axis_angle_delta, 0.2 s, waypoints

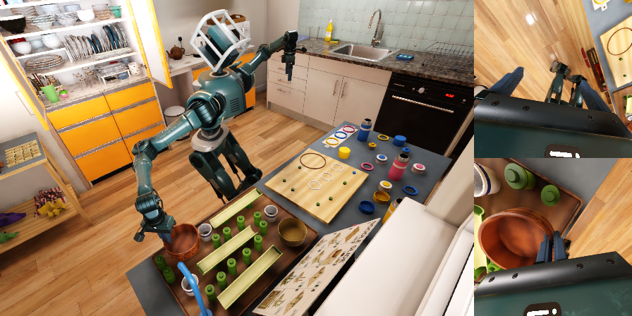R 95 -699 100, 7 2 -100, -97 -23 -7, 6. L 302 359 388, 1 0 -100, 34 -94 1, 110. Base. Camera 596 -1062 896, -34 71 -62, 92 39 -6

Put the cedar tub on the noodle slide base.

right position: 0.9 1.8 3.7; rotation: 0.96 -0.04 -0.28 0.1; gripper: 0.0
left position: 0.0 0.0 0.0
base: 0.0 0.0 0.0
